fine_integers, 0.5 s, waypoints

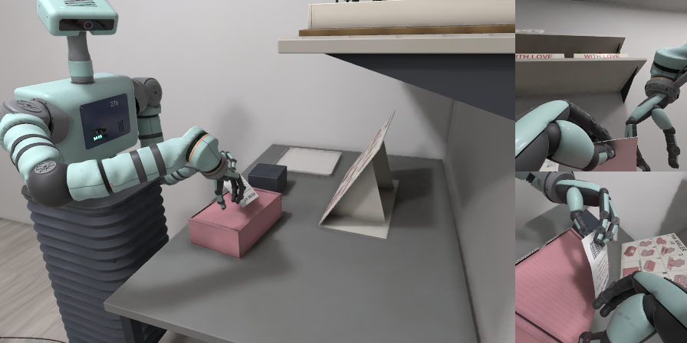R 543 -86 149, 0 0 -100, 26 96 0, 30, tips 12 18 104, 18 60 105, 3 60 105. L 489 0 181, 63 -69 -35, -61 -16 -78, 0, tips 13 -36 104, 18 -45 105, 3 -50 104. Base. Camera 951 -812 578, -38 84 -39, 92 40 -3
54277,-8640,14891,4181,31125,-41,2969,1216,1803,10425,1805,6035,10549,332,6029,10501,48886,6,18114,-15508,19763,-17461,0,1278,-3617,10358,1796,-4452,10481,336,-4994,10444,0,0,0

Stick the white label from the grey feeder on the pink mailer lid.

54250,-8520,14931,4180,31127,-46,2971,1233,1801,10466,1802,6075,10529,309,6017,10494,48890,284,18024,-15525,19793,-17432,0,1277,-3818,10357,1724,-4251,10399,335,-4929,10412,-13,-22,-3
